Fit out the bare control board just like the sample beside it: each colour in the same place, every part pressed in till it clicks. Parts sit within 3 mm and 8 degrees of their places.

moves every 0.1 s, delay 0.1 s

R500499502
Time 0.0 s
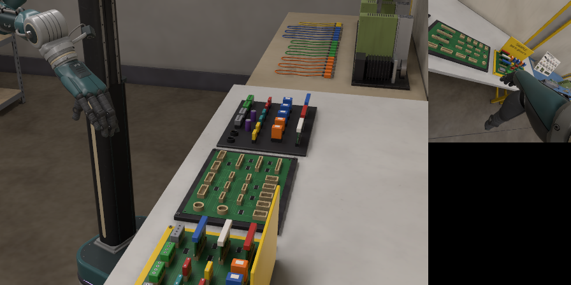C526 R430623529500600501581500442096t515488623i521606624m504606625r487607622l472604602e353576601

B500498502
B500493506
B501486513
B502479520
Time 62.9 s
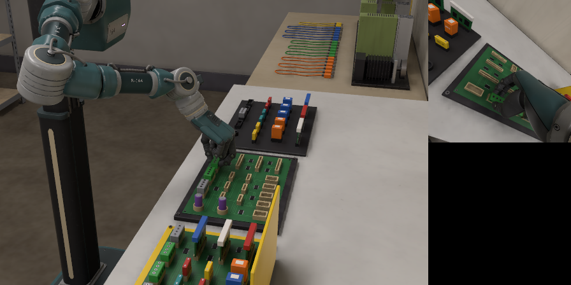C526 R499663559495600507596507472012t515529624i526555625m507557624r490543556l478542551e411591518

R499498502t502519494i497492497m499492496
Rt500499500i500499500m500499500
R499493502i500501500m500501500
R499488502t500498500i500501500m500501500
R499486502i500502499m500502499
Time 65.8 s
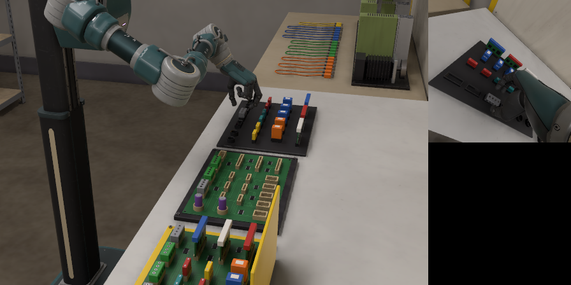C526 R519658643500600500597500474039t515520624i524574625m506574625r490540566l478539560e473613569

R500515501m500495500
R499511501t500504500i500495500m500495500e499502500
R499506501t500504500i500495500m500495500
Rt500504500i500495500m500495500
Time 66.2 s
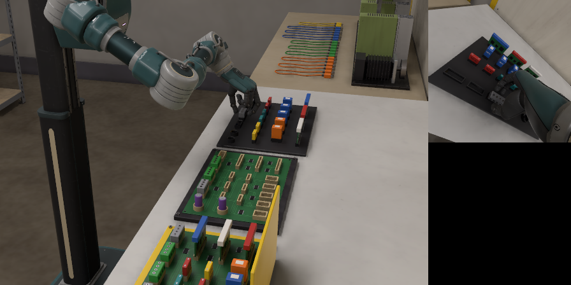C526 R519664643500600500597500474027t515525624i524568625m506567625r490540566l478539560e472615569

Rt500504500i500495500m500495500
Rt500504500i500495500m500495500
Rt500504500i500495500m500495500
R499499501t500504500i499495500m500495500
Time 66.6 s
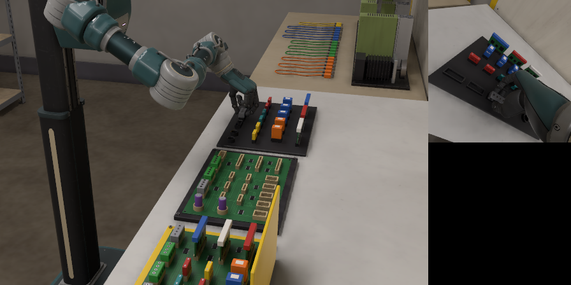C526 R519664643500600500597500474017t515529624i524561626m506561626r490540566l478539560e472615569

R499493501t500501500i499498500m500499500
R499486501t501507498i499497499m500497498r500500499l500500499
R498476497t501514496i499494498m500494497r500500497l501500497
R497470491t502518494i499492497m500492496
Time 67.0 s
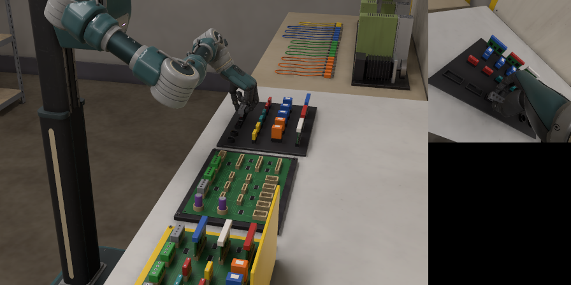C526 R519660643500600500597500474014t515530625i524560626m506560626r490540566l478539559e472614569

R494476478r500500497e496486478
R490486464t501517494i498490496m499491496r500500497l501500498e486488466
R488493454t501517495l501500498e476491457
R487497449i498491497r500500497l500500498e468492453
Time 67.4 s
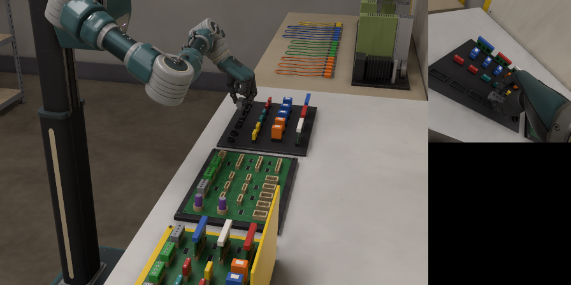C526 R517652633500600500597500474013t515532624i524559625m506560625r490540562l479539556e470609559

R486500448499500500500r500500497l500500498e464491454
R486501448e460489457
R486500449r500501497l500501498e457486459
R486500448e453485462
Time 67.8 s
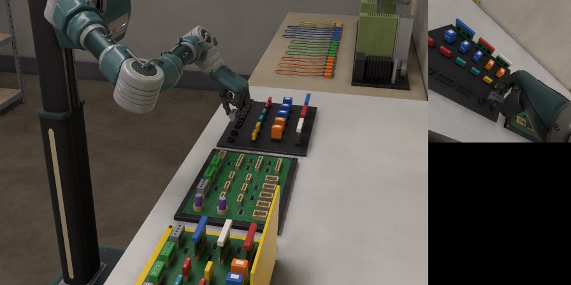C526 R510651607500600500597500474013t515531624i523559625m506559625r490540559l479540554e454605540

R486500448e450484466
R487503449r500501499l500501499e450483471
R488510454e453487478
R490516460e460491485
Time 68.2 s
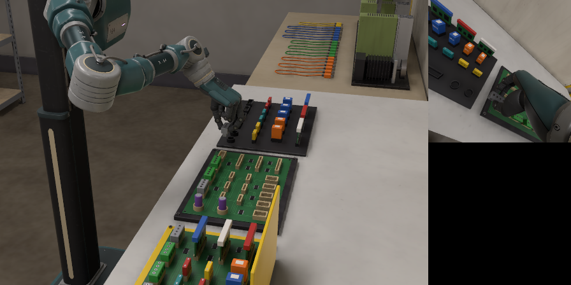C526 R505653584500600500597500474013t515531624i523559625m506559625r490541557l478541552e434598525

R493516473r499501499l500501499e473494491
R496513487
R498507496
hold
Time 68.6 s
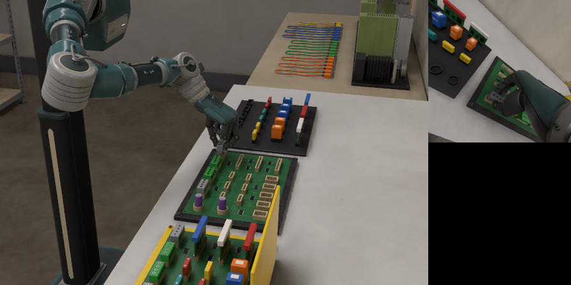C526 R502659574500600500597500474013t515531624i523559625m506559625r490542556l478542551e422596521

hold
hold
R500500501501499499500
R500501501503498499500
R500502501
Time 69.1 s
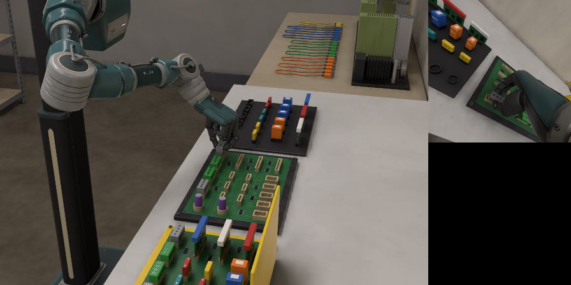C526 R502659574500600500597500475013t515531624i523559625m506559625r490542556l478542551e421596521

R499502501
R500503501
R500503501
R499503502
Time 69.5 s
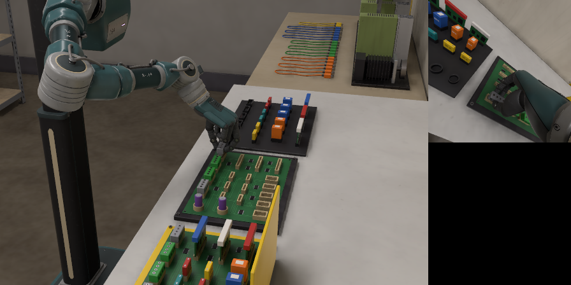C526 R502660574501600502597500476013t515531624i523559625m506559625r490542556l478542551e420596520

R499503502
R499502501
hold
hold
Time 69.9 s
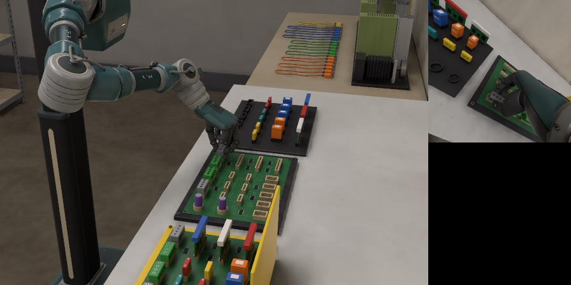C526 R502662574501600502597500476013t515531624i523559625m506559625r490542556l478542551e420596521

hold
R499500501t502526490i498487495m500488494r500501500
R499501501t503533485i497483493m500484492
R500501501t503534485
R500502501i497482493m498483492
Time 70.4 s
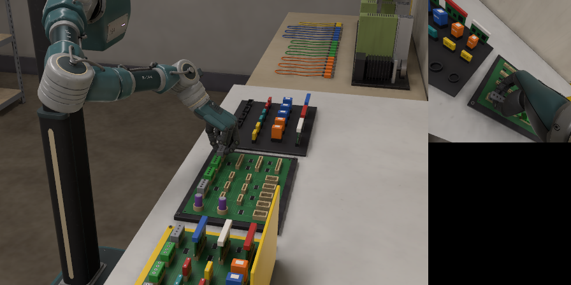C526 R502662574501600502597500476012t515532624i523559625m507559625r490543556l478542551e420597521

R500503502
R500505501
R499509501
R499513500500500500500
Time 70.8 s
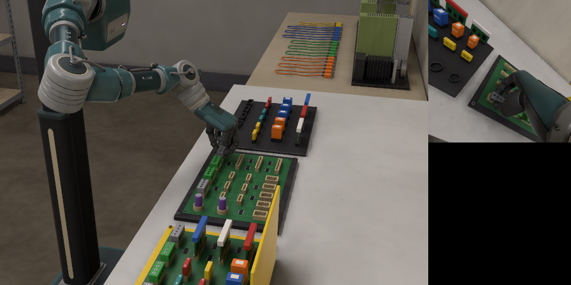C526 R502663574501600502597499476012t513532624i522558625m503558625r490543556l478542551e420597521

R499514500
R499512500t506535484
R499507500
R499502500
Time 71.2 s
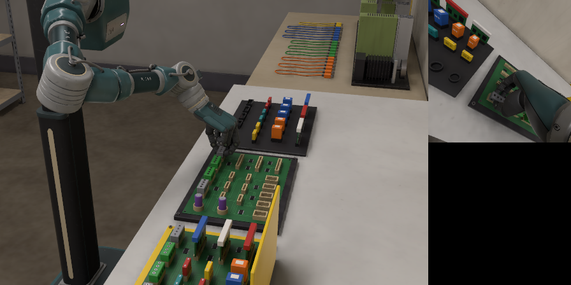C526 R502663574502600502597498476011t513531624i522558625m503558625r490543556l478542551e420597521

R499499500
R499497500
hold
R499497501
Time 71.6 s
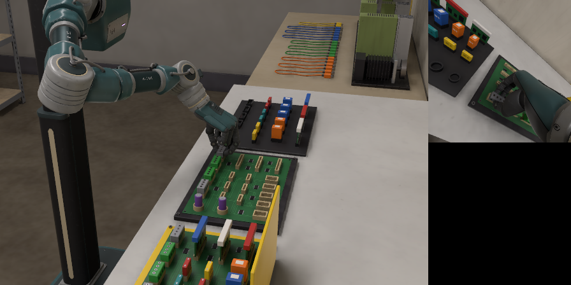C526 R502663574501600503597500476012t514532624i522558625m503558625r490543556l478542551e420597521

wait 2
R499498501t502518494i500491497m501491496
Rt500501500i500499500m500499500
R499494501t500499500i500501500m500501500
R499488501t500499500i499502500m500502500
R499484501t500499499i499502499m500502499
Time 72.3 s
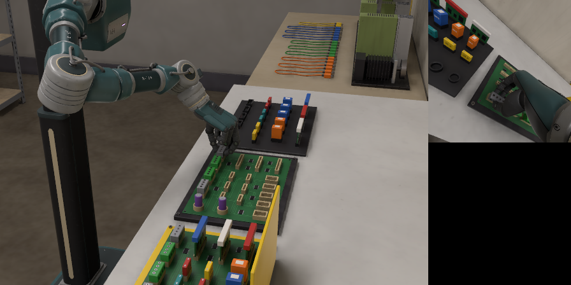C526 R502662574501600502597499476015t514530625i523560626m503560626r490543556l478542551e420597521

R500484503t500498500i499503500m499502500
R506490509t500493500i501509500m501508500r500499502l501498502
R512496517t501495500m502508500r500498506l500499503e521503506
R520499527499501501500r500499504l500499504
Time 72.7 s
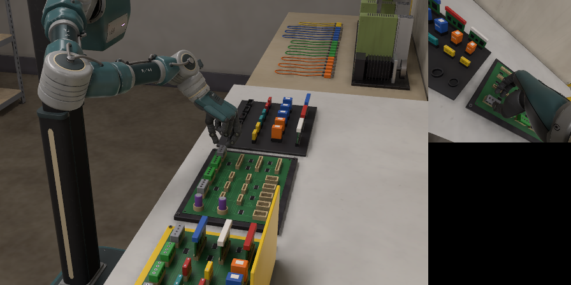C526 R503656575501600502597499476021t514527624i522564626m503563626r490542556l478542551e421595521

R527500535m502502500r500499503l500499503
R530500540499501500500i501500500r500500502l501498504
R530499540m501500500
R527499536499501500500r500500502l501499503e540508526
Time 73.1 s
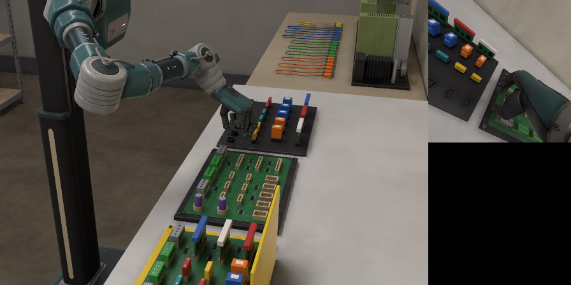C526 R514656589500600501597500475030t515524624i523570626m505569625r490541561l478540556e439601528

R522500530r500500502e533503523
R514501520499500500500r500500502l500500502e520503516
R507502511r500500502
R502502505
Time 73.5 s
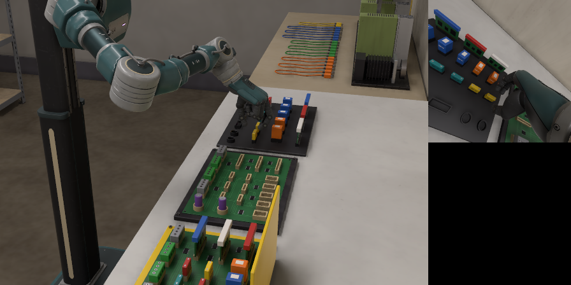C526 R524656601500600500597500474030t515524624i524569626m506569625r490541564l479539559e453604538

hold
hold
hold
R500507501t500504500i500494500m500495500
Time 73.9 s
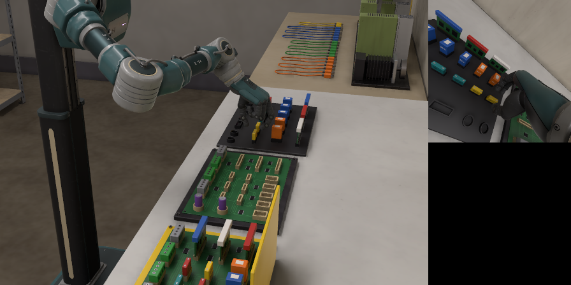C526 R525657602500600500597500474030t515524624i524569626m506569625r490541565l478539560e454604539

R500515501
R500515501i500494500m500495500
R500511501t500504501i500494500m500495500
Ri500494500m500495500
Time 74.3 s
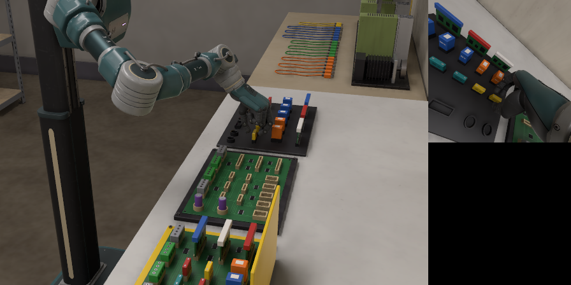C526 R525662602500600500597500474021t515528624i524563626m506564625r490541565l478539560e453607540

R499502501t500504500i500494500m500495500
Rt500506500i500493500m500495500
Rt500507500i500493500m500495500
Rt500506500i500494500m500494500
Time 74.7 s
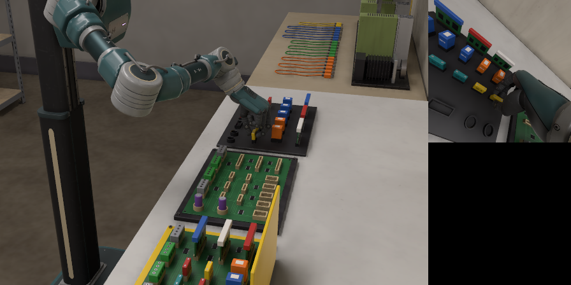C526 R525663602500600500597500474009t515533625i524556626m506557626r490541565l478539560e453607540

R499498501t500501500i499498499m500494500
R499493501t501507498i498494498m500498499
R499486501t501517494i497490496m500495496r500500498l501501498
R498476498t503526490i497487495m500491494r500500497
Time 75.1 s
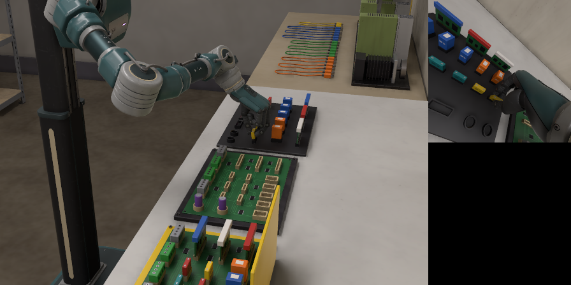C526 R525661602500600500597500474005t515534625i524554626m506555626r490541565l478539560e453607540

R496470491t503527489i497486494m499489493l501501497e497483490
R492474477t504525490r500500497e486481482
R488484465r500500497l501500498e473483475
R485493455l500500498
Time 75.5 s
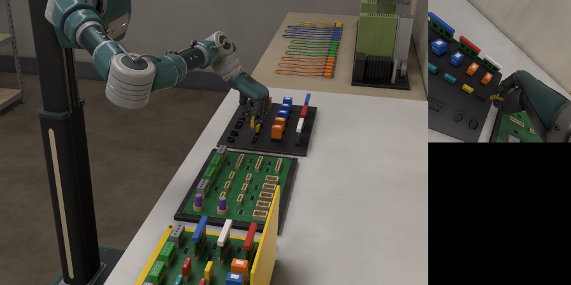C526 R523651595500600500597500474003t514535625i525553626m505555625r490541562l479540557e451601535

R484498450m500489494r500500497l500500498
R483500449
R483500449r500501497l500501498
R484499449
